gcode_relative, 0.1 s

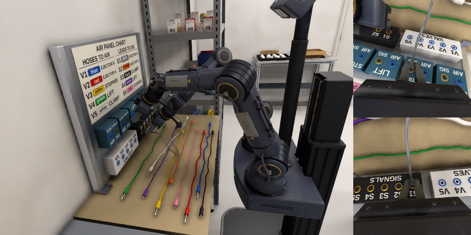R 607 -29 936, 71 0 -71, 0 100 0, 12. L 607 101 1065, 64 -13 -76, -1 98 -18, 12. Base. Camera 212 873 1441, 24 -88 -42, -97 -23 -7

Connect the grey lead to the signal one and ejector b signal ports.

T1 G91 G1 X5.1 Y0.3 Z0.4 A0.0 B0.0 C0.0 S0.0
T2 G91 G1 X4.4 Y-0.4 Z1.2 A0.0 B0.0 C0.0 S0.0
